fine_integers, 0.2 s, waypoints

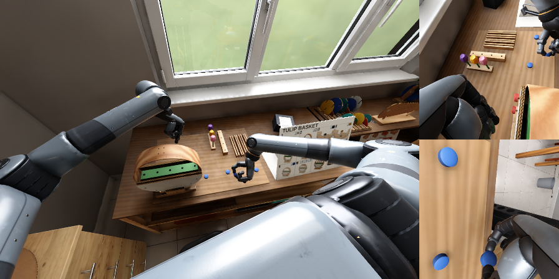R 359 -263 73, 25 73 -63, -87 -12 -48, 9, tips 17 28 108, 25 62 109, 6 44 65, -13 42 58. L 535 -35 267, -39 29 -88, -44 78 45, 0, tips 24 -44 81, 24 -48 124, 6 -44 75, -13 -40 67. Base. Head -22 51. Camera 121 -29 743, 59 -24 -77, -38 -93 0
35858,-26269,7349,-18563,13114,3010,903,1700,2759,10762,2532,6210,10936,560,4414,6478,-1343,4195,5844,53519,-3494,26703,7753,-26682,-5682,0,2371,-4395,8058,2352,-4766,12400,560,-4361,7519,-1308,-4003,6704,0,0,0,-3864,8854

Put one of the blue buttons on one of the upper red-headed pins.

34582,-22408,7292,-15987,14127,2272,0,1754,2944,10646,2529,5681,10722,560,4415,6468,-1322,4118,5915,54082,-1232,24818,7115,-26455,-5987,0,2449,-4381,8030,2356,-4703,12383,560,-4329,7555,-1295,-4004,6692,1,0,-2,-3850,8856
